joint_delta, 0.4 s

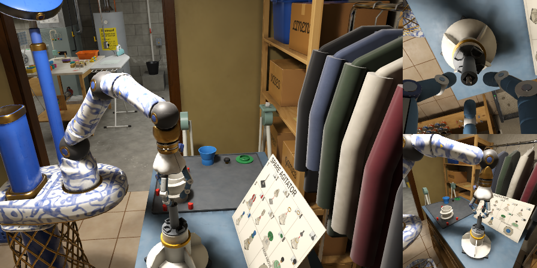R joints 25 34 -27 70 15 79 -3, 457 -356 263, 0 -1 -100, 66 -75 1, 42, tips 0 -29 146, 25 14 147, -25 15 146. Torso joints 578. Base. Camera 535 -1167 803, 2 92 -39, 100 -4 -4

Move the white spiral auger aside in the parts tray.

R490483499503493512505524t500486500i512507500m488507500 B500500500
